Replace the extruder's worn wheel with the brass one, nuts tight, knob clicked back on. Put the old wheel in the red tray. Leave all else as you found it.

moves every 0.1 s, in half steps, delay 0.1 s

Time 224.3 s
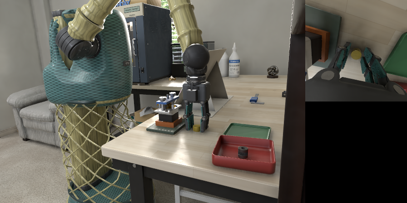C514 R535567438500600500585500447026e505404490

hold
hold
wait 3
R500482500
R500460500
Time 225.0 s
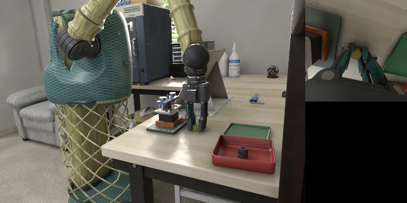C514 R535566438500600500585500447024e505403491

R497432501e475462538
R497412503e465450550
R491396508e456442559
R481392513e448440563
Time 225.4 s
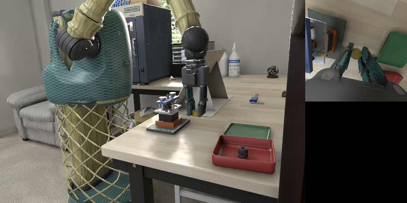C514 R534547439500600500585500447024e497393501

R459400525e439438565
R440420537e436442562
R423456549e441452546
R421490550e451464528
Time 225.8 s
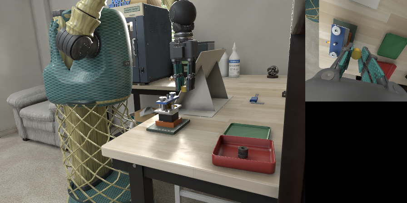C514 R522530446500600500585500447024e484380514

R437514541e470480509
R459520525e488492498
R482514511e497498497
R494504504
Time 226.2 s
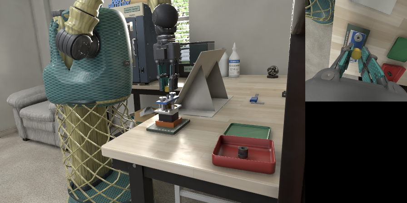C514 R512533452500600500585500447024e479378514

hold
hold
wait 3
R500502500
R498506499
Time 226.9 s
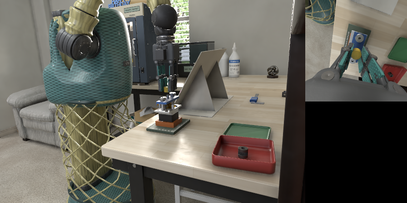C514 R512533453500600500585500447024e479378514

R497508501
R499510502
R500510500
R500510500
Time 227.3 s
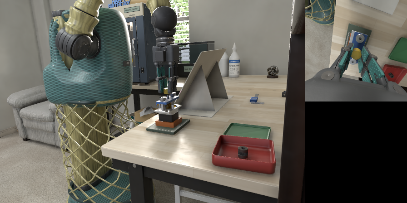C514 R512536453500600500585500447024e480378513

R500510500
R499508502
R500512500
R502510501
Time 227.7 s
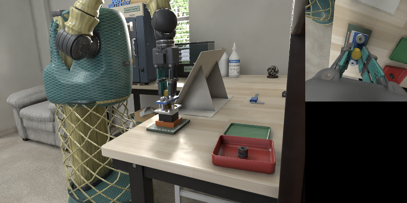C514 R512537453500600500585500447024e481379511

R500508500
R500508500
R500508500
hold
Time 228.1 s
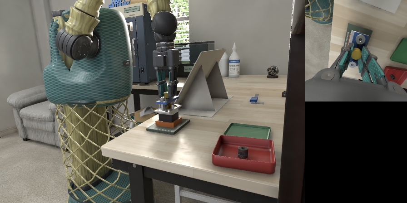C514 R512538453500600500585500447024e482380511

R500500500
hold
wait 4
R500508500
R500516500
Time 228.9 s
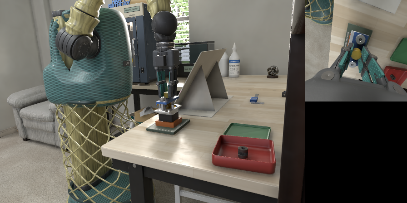C514 R512538453500600500585500447024e482380511

R500522500
R500526500
hold
hold
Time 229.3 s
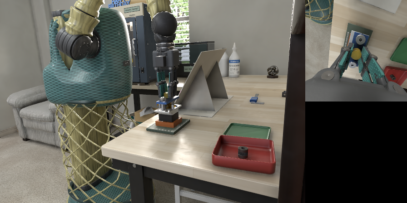C514 R512539453500600500585500447025e483380510

R502522501
hold
R502520501
R500512500
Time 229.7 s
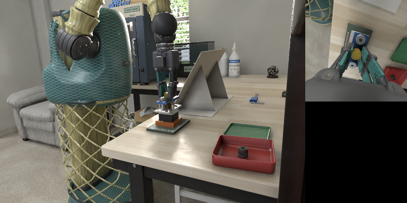C514 R512539453500600500585500447024e483380510

R500504500
R500500500
R502498501
hold
hold
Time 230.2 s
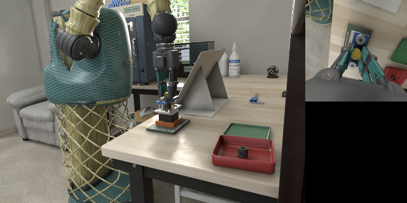C514 R512539453500600500585500447024e483380511

R500500500
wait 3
R500500500500500500525
hold
hold
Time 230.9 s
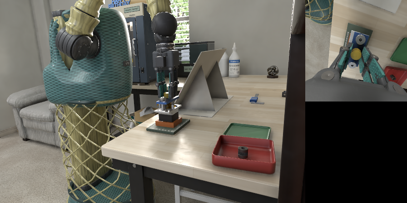C514 R512539453500600500585500447049e483380511

hold
hold
hold
R499482502
R501458503
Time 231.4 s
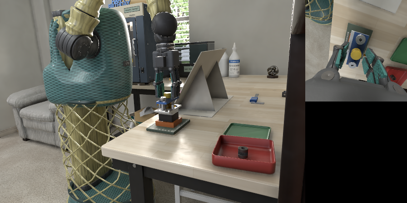C514 R512538453500600500585500447050e482380512

R499430502e468478553
R500410500e454470559
R500400500e442468555
R500400500e436468543
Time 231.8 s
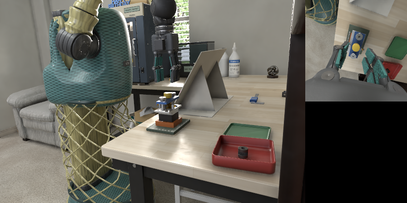C514 R512520453500600500585500447050e472373524

R498420499e448476532
R498446499e469486524
R502474501e488496513
Re497500503
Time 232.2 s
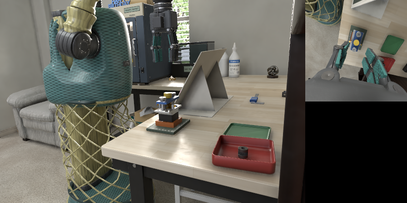C514 R512507453500600500585500447050e464370530

R500502500
hold
hold
hold
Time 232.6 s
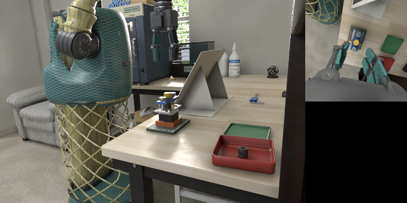C514 R512507453500600500585500447050e464370530

hold
hold
hold
hold
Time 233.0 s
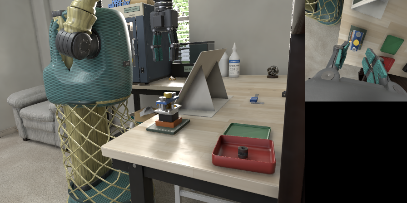C514 R512507453500600500585500447050e464370530

hold
hold
hold
hold
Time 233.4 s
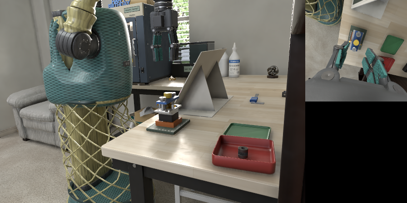C514 R512507453500600500585500447050e464370530

done
